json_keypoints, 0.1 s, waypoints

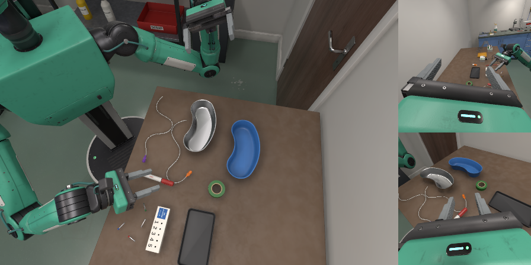R 544 72 171, 13 87 -48, 99 -10 9, 50. L 397 401 415, 83 -56 -7, -54 -77 -33, 110. Camera 765 109 809, -37 25 -89, 59 81 -2
{"right": {"points": [528.1, -31.6, 228.7, 509.5, 75.9, 167.9, 578.4, 69.0, 174.3]}, "left": {"points": [297.2, 467.2, 423.2, 361.1, 350.5, 393.2, 432.0, 450.6, 436.3]}}

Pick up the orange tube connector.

{"right": {"points": [546.6, 2.2, 202.4, 519.1, 100.7, 132.0, 582.6, 101.0, 136.3]}, "left": {"points": [296.9, 466.7, 423.6, 360.8, 350.0, 393.5, 431.7, 450.0, 436.8]}}
